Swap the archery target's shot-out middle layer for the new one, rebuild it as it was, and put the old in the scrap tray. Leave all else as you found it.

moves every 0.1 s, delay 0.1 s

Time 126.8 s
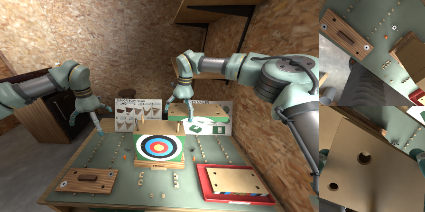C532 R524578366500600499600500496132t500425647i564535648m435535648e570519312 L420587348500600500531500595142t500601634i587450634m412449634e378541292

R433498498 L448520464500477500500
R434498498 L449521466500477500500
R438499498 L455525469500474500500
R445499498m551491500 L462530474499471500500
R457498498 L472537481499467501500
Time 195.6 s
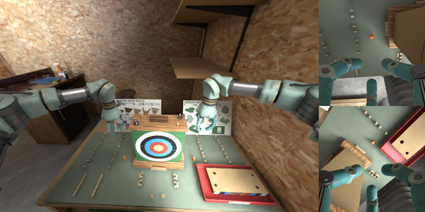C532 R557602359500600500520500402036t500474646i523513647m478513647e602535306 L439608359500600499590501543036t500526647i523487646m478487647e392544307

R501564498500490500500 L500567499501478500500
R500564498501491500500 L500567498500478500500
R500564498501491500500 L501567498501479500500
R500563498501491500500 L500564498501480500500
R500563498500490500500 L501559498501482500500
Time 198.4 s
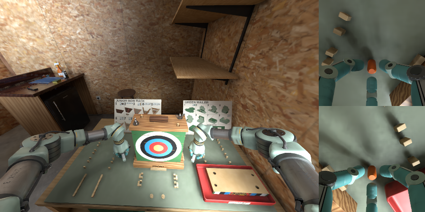C532 R557669359500600500547500412025t500479646i518510647m483510647e596575310 L438669359500600500554500584025t500520647i519489646m483490647e398581308

Rt500504500i495498500m505497500 Lt500495500i496502500m505503500
R500501498t500504500i495498500m505497500 L500501498t500495500i496503500m505503500
Rt500504500i495498500m505497500 Lt500495500i496503500m505503500
Rt500504501i495497500m505497500 Lt500495500i496503500m505503500
R500495498t500505500i498498499m501499499 L500496499t500499500i499500500m501501499
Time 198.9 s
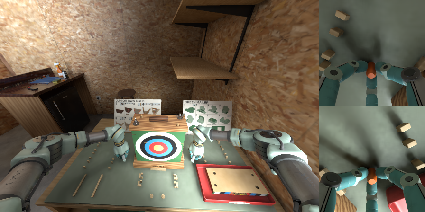C532 R557670359500600500547500412013t500485647i513508647m488506647e596576310 L438670359500600500554500584013t500514647i514492647m488493647e398582308

R500491499t500503498i495497497m506497496 L500491499t500496498i494503497m506504496
R500481499t500507495i490494493m511494493 L500482499t500492495i489506493m511507492
R500470499t500510494i485491491m515491491 L500471499t500489494i486508491m514508491
R500455499500501500500i486492492m514492492 L501457499500499500500i487508492
R500445498500502500500 L501446498500498500500m513507493
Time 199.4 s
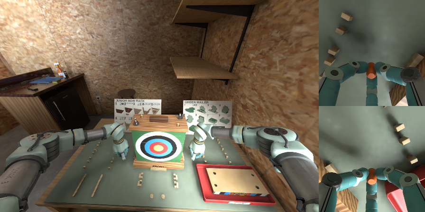C532 R557661358500600500547500412010t500486646i512507646m490505646e599570310 L438662359500600500554500584010t500513646i513493646m490494646e396577308

R500436498500503500500i487493493 L501437498500497500500i488507493
R500432498500504500500 L501433498500496500500
R500430499499504500500 L501431499500496500500
R500430499499504500500 L501431499499496500500
R499430499499504500500 L500431499499496500500
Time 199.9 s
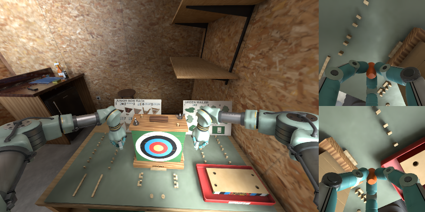C532 R557632359500600500542500409010t500486646i512507646m490505646e603552309 L439633359500600500549500587010t500513646i513493646m490494646e391561308

R499430499500504500500 L501430498499496500500
R499430499500504500500 L502430498500496500500
R498430500500504500500 L503430498500496500500
R495431502500504500500 L506432498500496500500
R489434506500504500500 L512433498500496500500
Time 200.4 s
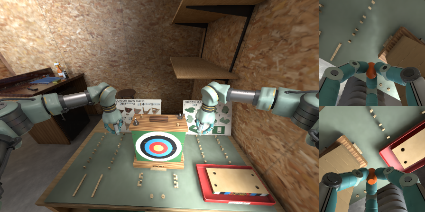C532 R556602359500600500537500407010t500486646i512507646m490505646e602535306 L440603359500600500544500590010t500513646i513493646m490494646e391544306

R480439511500504500500 L520438498500496500500
R472445516499504500500 L528443498500496500500
R462456519500504500500 L538454498500496500500
R455468520500504500500 L546465497500496500500
R452482518500504500500 L550479496500496500500
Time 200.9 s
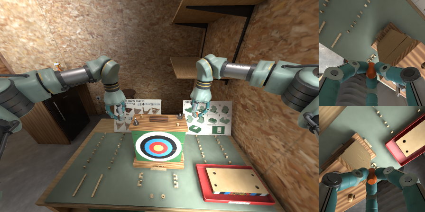C532 R543579366500600500531500405010t500486646i512507646m490505646e586523309 L453580359500600500538500593010t500513646i513493646m490494646e402530309

R454492516500504500500 L549490496500497500500
R464498512 L539497497500497500500
R474500507 L528500497
R487499503 L514499497
L506499497
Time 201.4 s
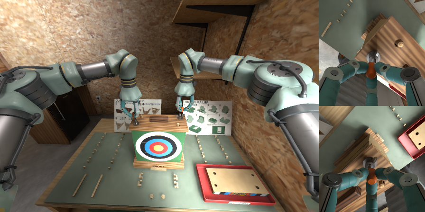C532 R528578372500600499527499404010t500486646i512507646m490505646e569523314 L468578358500600500534500594010t500513646i513493646m490494646e413528314

hold
Rt500510495i488492493m513494493
hold
hold
hold
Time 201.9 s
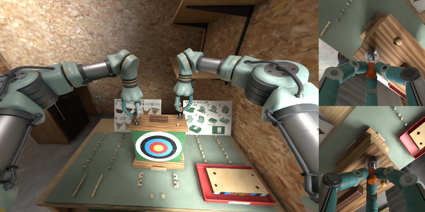C532 R528578372500600500527500404010t500486646i512507646m490506646e569523314 L469578358500600500534500594010t500513646i513493646m490494646e413528314

R501500497
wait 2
R501499498
hold
Li488508493m512507493
hold
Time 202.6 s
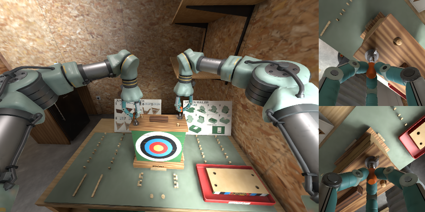C532 R528578372500600500527500404010t500486646i512507646m490506646e570523314 L469578358500600500534500594010t500513646i513493646m490494646e413528314

R500500498500501500500 L500499499500499500500
R500500497 L500499499500497500500
R500502497 L501500499500494500500
R500505497501501500500 L501501499500491500500
R500508497 L501502499500489501500
R500509497 L501504499500489501500
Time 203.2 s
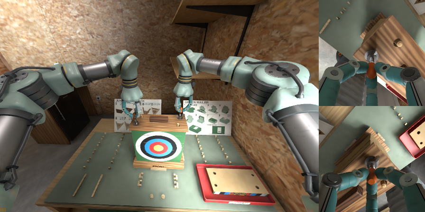C532 R528579372500600500526500404010t500486646i512507646m490506646e570523314 L469578358501600500529500596010t500513646i513493646m490494646e413528314

R500508498 L501506499500491501500
R501506498 L500508498500494500500
L500507498
L500505498
hold
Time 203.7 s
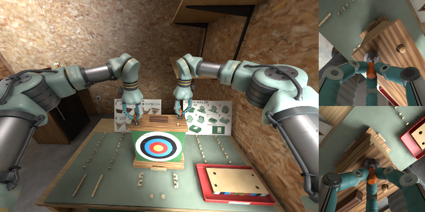C532 R527582371500600500526500403010t500486646i512507646m490506646e571525315 L468581358500600500517500599010t500513646i513493646m490494646e413531315

hold
hold
R500500498t500513493i484490490m516491490 L500500499t500486492i485510490m516509490
R500501498t500522486i473484480m527485480 L500501499t500477486i474516481m526515480
R500503498t500529480i466480470m534481470 L500503499t500471480i467520471m533520470
R500504498i466480469 L500505498t500471480m533520470
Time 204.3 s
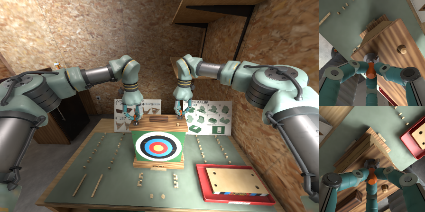C532 R527583371500600500526500403008t500487645i511507646m491505646e571526315 L469583358500600500517500599008t500512646i512493646m491494646e413531315

R500507498m533481470 L500507498i467520470
R500508498 L500508498
R501511498t500527481 L500509499
R501514499 L500512499e501513504
R501515499 L500514499
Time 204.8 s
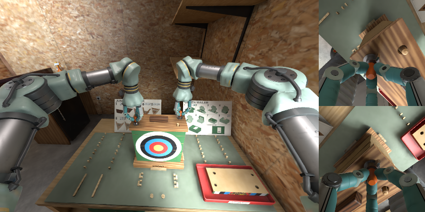C531 R527584372500600502526502403008t500487645i511507645m491505645e572527316 L469584359500600501517499599008t500512645i512493645m491494645e413533317

R501516499t500527483i466480470m534481469 L499515500t500473481i466519471m533520469
hold
L499514500
hold
hold
R501514500 L499512500
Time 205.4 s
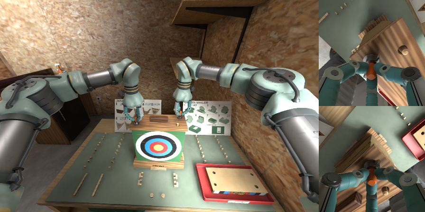C531 R527585373499600502526502403008t500487645i511506645m491505645e572527317 L469585360500600502517498599008t500512645i512493645m491495645e413534318

R501513499 L499511500
R501509499 L499507500
R501506499 L499504500
R501502499 L499500499
R501499499 L499497499
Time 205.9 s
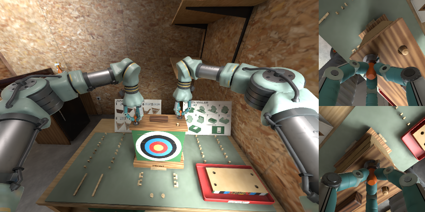C531 R527584373500600501526501403008t500487645i511506645m491505645e571527317 L469585359500600500517500599008t500512645i512493645m491495645e413534317

R501497499 L499496499
R501496498 L499495499
hold
hold
R501498498t500521487i473484479m528484478 L499496499t500479487i473516480m527516478
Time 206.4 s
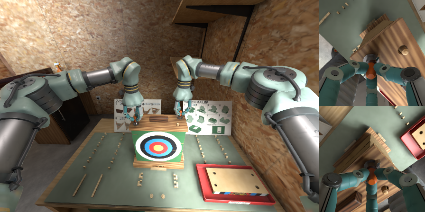C532 R527584371500600500526500403008t500487645i511507645m491505646e571526315 L469584358500600499517501599008t500512645i512493645m491494645e413533316

R501500498t500508496i490494494m510494494 L499498499t500492496i490506494m510506494
Rt500499500i501500500m499500500 Lt500501500i501500500m499500500
Rt500498500i502501500m499501500 Lt500502500i502499500m499499500
Rt500497500i502501500m498502500 Lt500503500i502499500m498499500
Rt500497500i503502500m497502500 L500498499t500503499i503498499m498498499
